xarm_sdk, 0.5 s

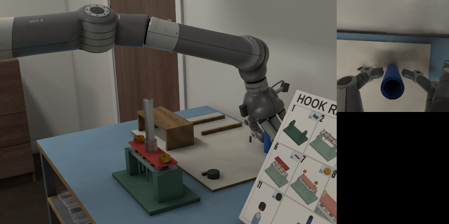R 855 -218 32, 27 -2 -96, -8 -100 0, 42, tips 0 -34 158, 30 125 157, 0 32 160, -30 125 157. Base. Camera -24 -1138 540, 49 82 -31, 85 -53 -5
arm.set_servo_cartesian([855.0, -217.7, 32.2, -179.8, -15.8, -4.7])
arm.set_gripper_position(237)
arm.move_thumb(0.0, -34.3, 157.6)
arm.move_index(30.3, 125.1, 156.6)
arm.move_middle(0.0, 31.5, 160.3)
arm.move_ring(-30.3, 124.7, 156.7)
base.move(0.0, 0.0, 0.0)

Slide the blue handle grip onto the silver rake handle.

arm.set_servo_cartesian([855.3, -217.6, 30.7, -179.8, -15.9, -4.7])
arm.set_gripper_position(182)
arm.move_thumb(0.0, -28.2, 157.6)
arm.move_index(30.3, 125.4, 156.5)
arm.move_middle(0.0, 26.5, 160.3)
arm.move_ring(-30.3, 124.5, 156.9)
